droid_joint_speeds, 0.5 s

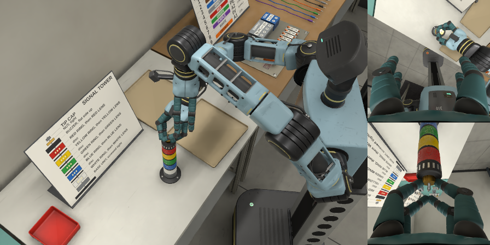R joints 73 27 -64 101 -111 69 102, 538 39 266, 38 55 -75, -83 56 0, 18, tips 18 -16 131, 19 18 131, -19 4 128, -19 -7 128. L joints 151 6 -134 55 -26 106 -57, 468 100 516, 0 0 -100, 0 -100 0, 112, tips 19 66 131, 19 -66 131, -19 -66 131, -19 66 131. Torso joints 709. Base. Camera 421 740 1331, 5 -58 -81, -100 -9 0

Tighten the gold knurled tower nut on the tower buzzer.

[0.08, -0.26, -0.15, 0.07, -0.63, 0.53, 1.18, 0.98, 0.000, 0.009, -0.005, 0.000, -0.012, -0.008, 0.000, -0.010, -0.008, 0.000, 0.011, -0.008, 0.00, 0.00, 0.00, 0.00, 0.00, 0.00, 0.00, 0.00, 0.000, 0.000, 0.000, 0.000, 0.000, 0.000, 0.000, 0.000, 0.000, 0.000, 0.000, 0.000, 0.000, 0.000, 0.000, 0.000]
